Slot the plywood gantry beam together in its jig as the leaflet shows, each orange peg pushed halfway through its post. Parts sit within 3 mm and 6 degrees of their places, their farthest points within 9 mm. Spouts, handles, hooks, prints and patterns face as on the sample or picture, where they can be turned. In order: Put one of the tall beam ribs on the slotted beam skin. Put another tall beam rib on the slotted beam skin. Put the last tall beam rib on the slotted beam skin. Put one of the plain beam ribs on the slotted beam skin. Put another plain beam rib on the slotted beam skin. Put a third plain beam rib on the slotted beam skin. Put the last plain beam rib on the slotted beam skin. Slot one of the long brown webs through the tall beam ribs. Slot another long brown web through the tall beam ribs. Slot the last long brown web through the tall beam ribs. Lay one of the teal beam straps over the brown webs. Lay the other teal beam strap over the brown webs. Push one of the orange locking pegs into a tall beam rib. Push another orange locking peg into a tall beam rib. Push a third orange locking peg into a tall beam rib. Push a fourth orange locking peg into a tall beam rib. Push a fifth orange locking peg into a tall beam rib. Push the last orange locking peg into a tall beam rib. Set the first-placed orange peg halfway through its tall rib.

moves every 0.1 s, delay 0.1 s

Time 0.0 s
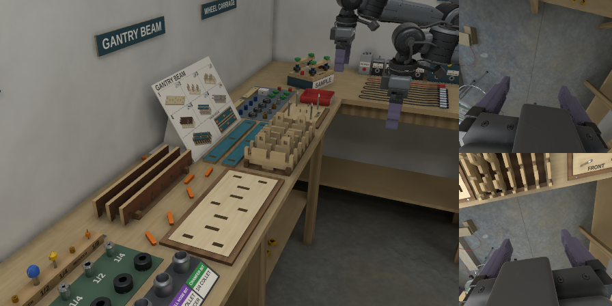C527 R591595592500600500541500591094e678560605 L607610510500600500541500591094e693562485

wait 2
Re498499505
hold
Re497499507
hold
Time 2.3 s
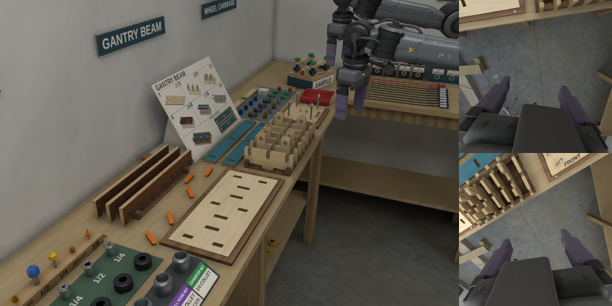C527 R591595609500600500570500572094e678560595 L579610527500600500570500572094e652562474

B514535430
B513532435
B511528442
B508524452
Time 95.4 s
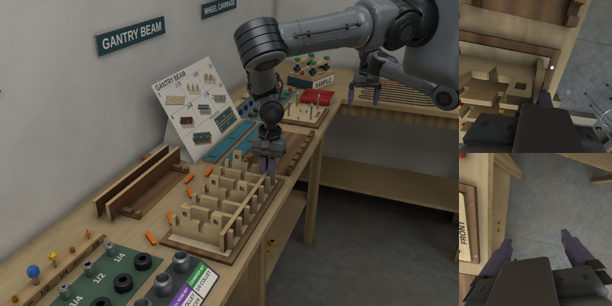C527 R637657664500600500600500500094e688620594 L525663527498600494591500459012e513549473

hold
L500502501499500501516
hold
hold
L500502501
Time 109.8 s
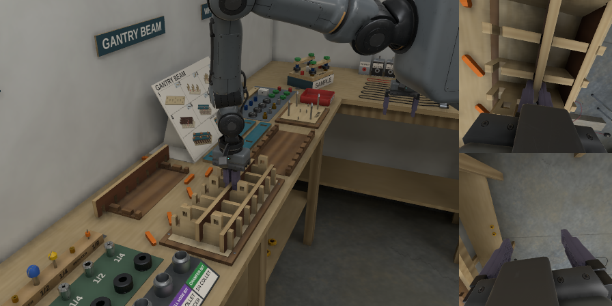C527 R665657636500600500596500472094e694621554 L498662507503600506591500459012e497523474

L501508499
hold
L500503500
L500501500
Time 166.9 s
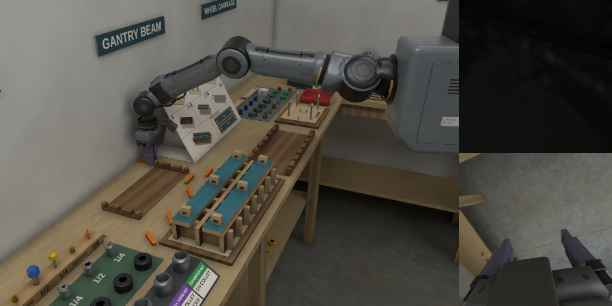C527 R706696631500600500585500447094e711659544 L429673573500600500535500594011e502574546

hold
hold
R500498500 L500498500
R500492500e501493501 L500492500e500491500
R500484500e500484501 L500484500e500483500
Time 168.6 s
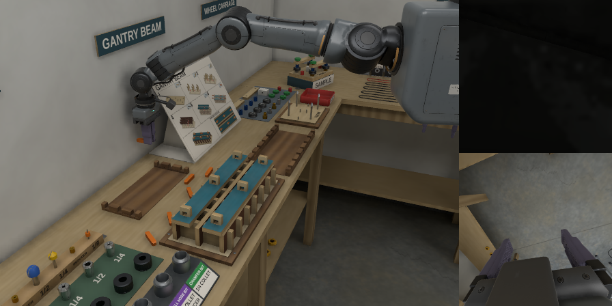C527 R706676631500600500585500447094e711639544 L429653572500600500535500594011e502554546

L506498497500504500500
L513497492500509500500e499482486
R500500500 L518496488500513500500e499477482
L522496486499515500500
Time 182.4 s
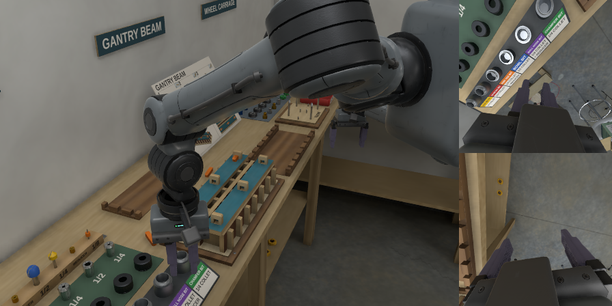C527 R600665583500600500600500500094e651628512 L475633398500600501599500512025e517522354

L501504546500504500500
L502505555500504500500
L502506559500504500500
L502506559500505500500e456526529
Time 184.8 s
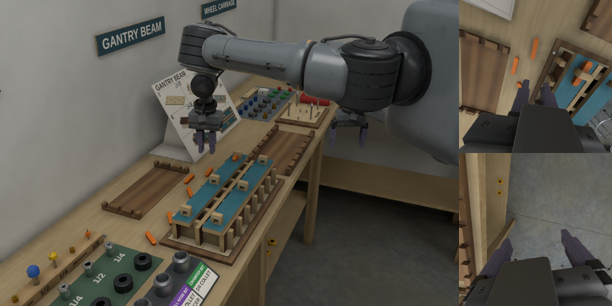C527 R600664583500600500600500500094e651628512 L479647543500600500596500474025e483551471

L503523538
L501535527
L500534513
L500524504
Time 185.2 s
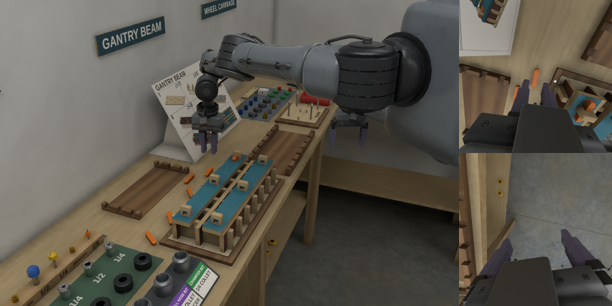C527 R600664583500600500600500500094e651628512 L480657558500600500595500470025e502561491

L498513500
L499506499
hold
hold
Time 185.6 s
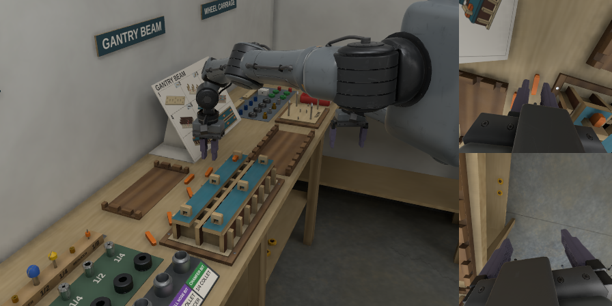C527 R600664583500600500600500500094e651628512 L480662559500600500596500470025e508567494

hold
L501505500
L502511500
L502519499
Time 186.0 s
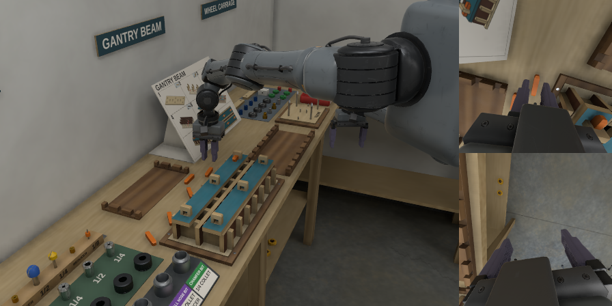C527 R600664583500600500600500500094e651628512 L480664559500600500596500470025e509568495

L501524499
L501521500
L501514500
L500507500
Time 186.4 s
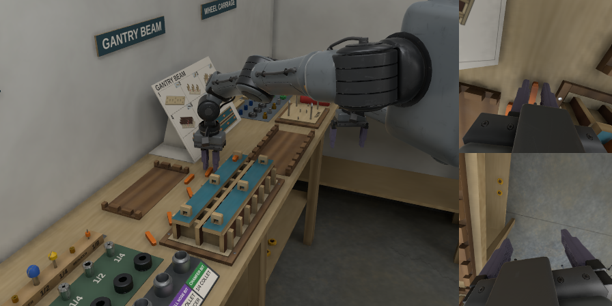C527 R601665583500600500600500500094e651628512 L481672558500600500596500470025e515575496

hold
hold
L500500501500501500475
hold
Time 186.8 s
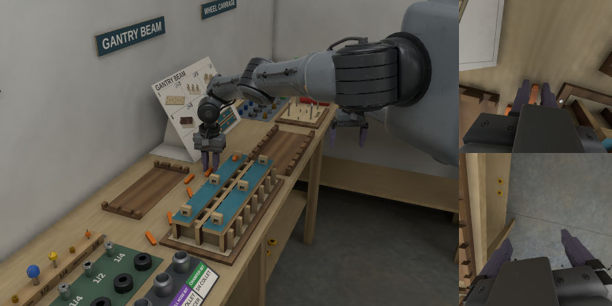C527 R600664583500600500600500500094e651628512 L481674558500600500595500470025e516576496

hold
hold
hold
hold
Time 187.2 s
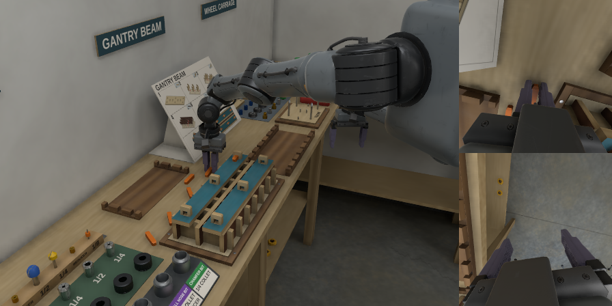C527 R600664583500600500600500500094e651628512 L481674558500600500595500470011e516577497

hold
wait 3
L500493499
L501486497500499500500
L502477491
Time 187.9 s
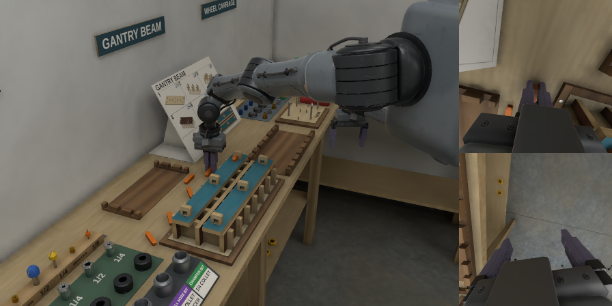C527 R601665583500600500600500500094e651628512 L481673558500600500595500470011e515576496

L503470486500501500500
L504466482
L509473473500503499500
L511477467500504499500
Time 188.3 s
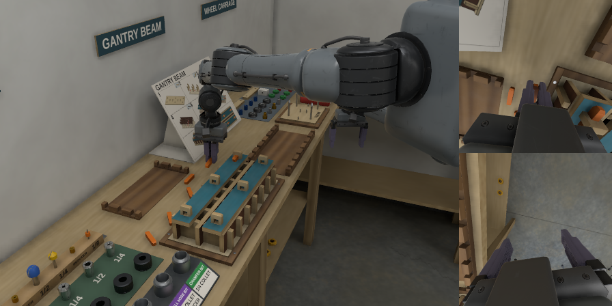C527 R600664583500600500600500500094e651628512 L482659552499600501595501469011e491563481

L512476461499504500500e468475462
L514474455499504500500e471463463
L515475452499504499500e475467460
L514477453499504499500e481475462
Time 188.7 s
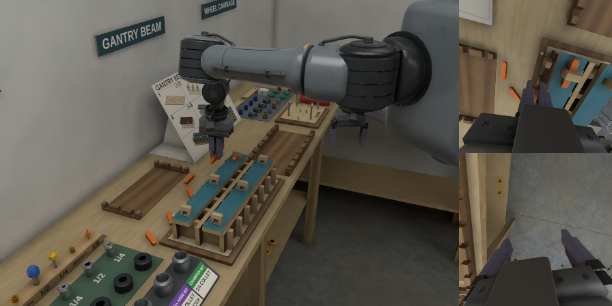C527 R600664583500600500600500500094e651628512 L487649537499600501593502464011e481554468

L512483464499503499500e488480472
L508492478499502499500e494488484
L504498488
hold
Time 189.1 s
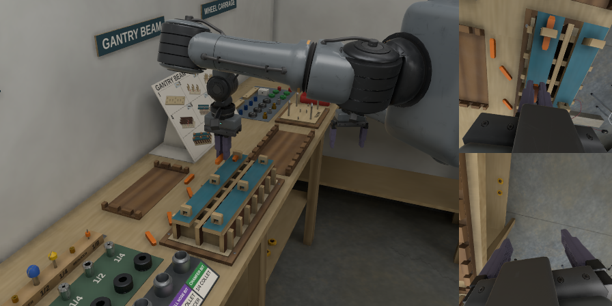C527 R600664583500600500600500500094e651628512 L492642521499600501591501459011e474545454

L500500498
hold
hold
hold
R500503500 L500503500
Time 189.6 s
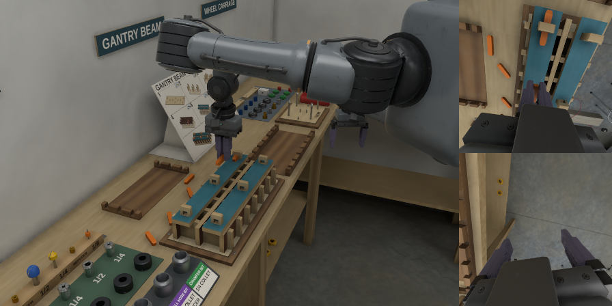C527 R600664583500600500600500500094e651628512 L492641520500600501591500459011e474545454

R500510500e500509500 L500510500e500510501
R500518500e500518500 L500518500e500518501
R500522499e500522500 L501522499e500522501
R500520500e500521500 L500520500e500521500
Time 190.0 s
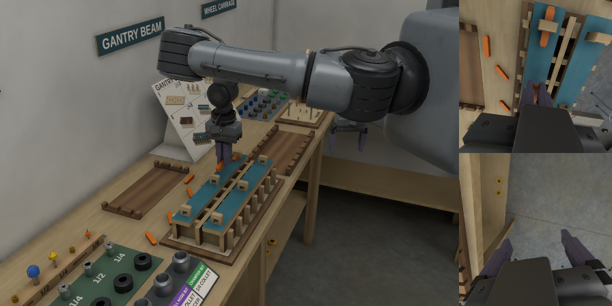C527 R600672583500600500600500500094e651634512 L492648520500600500591500459011e474552454

R500515500e501518501 L500516500e500517500
R500507500e501510501 L500508500e500509500
hold
hold
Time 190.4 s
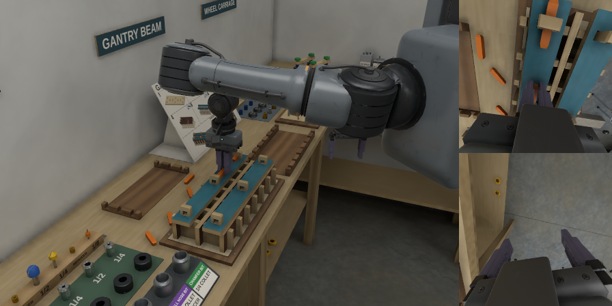C527 R601676583500600500600500500094e651639512 L492653520500600500591500459011e474556454

hold
hold
L498501497499501500500
L496502493
L494502490
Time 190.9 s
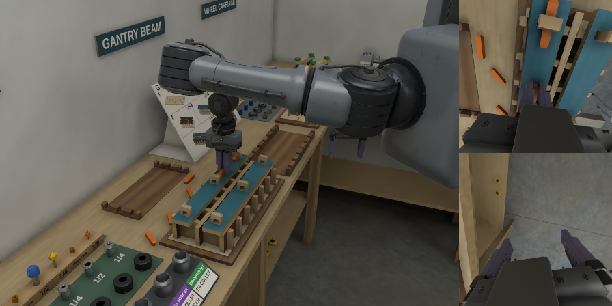C527 R600676583500600500600500500094e651639512 L492653519500600500591500459011e474556454

L494501488500500499500
L494501487
L492501483
L491501480
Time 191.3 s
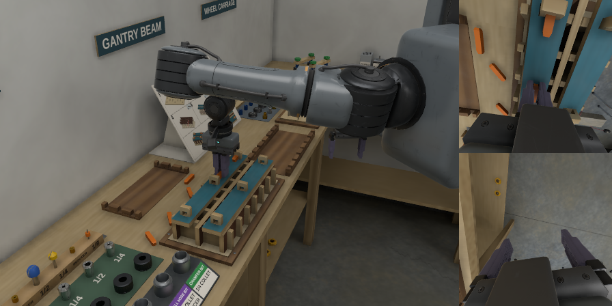C527 R601675584500600500600500500094e651639512 L490653516501600501591499458011e473557449

L490501478
L491501480
L492501482
L494501486
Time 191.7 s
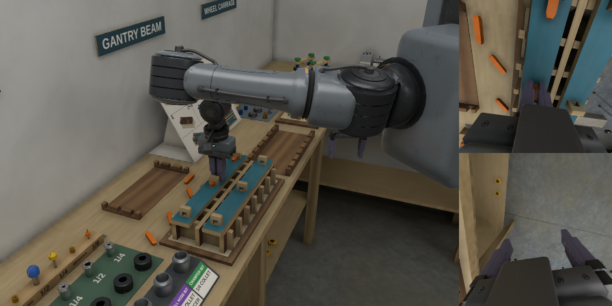C527 R601675584500600500600500500094e651639512 L488653510501600502591500458011e471557443

hold
hold
hold
L498501495
L500501499
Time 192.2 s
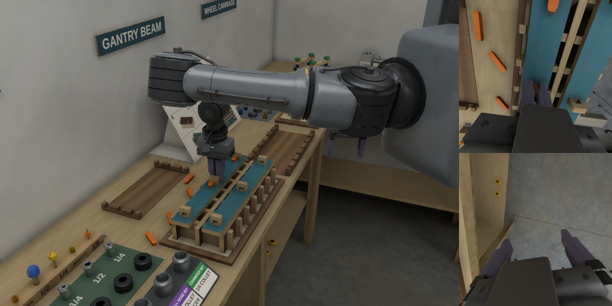C527 R601675584500600500600500500094e651639512 L487653509501600502591500458011e471557441

L502501504
L503500507
L503500507
L502500505501500500514
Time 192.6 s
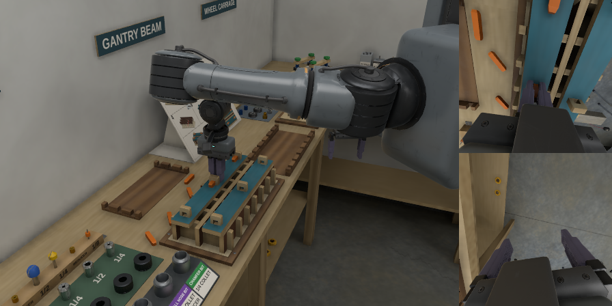C527 R600676583500600500600500500094e651639512 L488653510500600499591499459011e471557445

L502500504501500500500
hold
hold
hold
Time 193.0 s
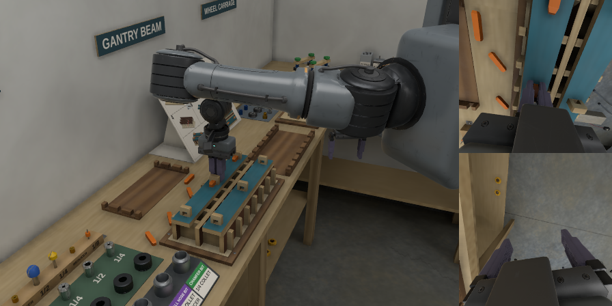C527 R600676583500600500600500500094e651639512 L488653510500600499591500459011e472557445

hold
hold
hold
hold
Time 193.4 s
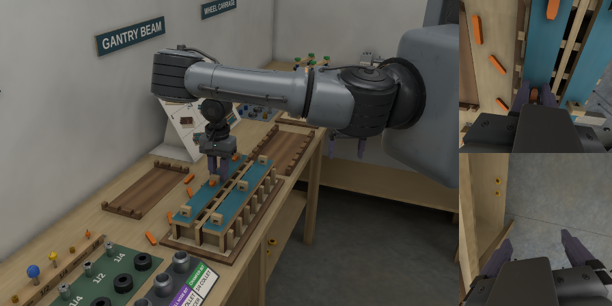C527 R600676583500600500600500500094e651639512 L488653511500600500591500458025e472557446

hold
L500493500
L499485501
L494477504e501485499
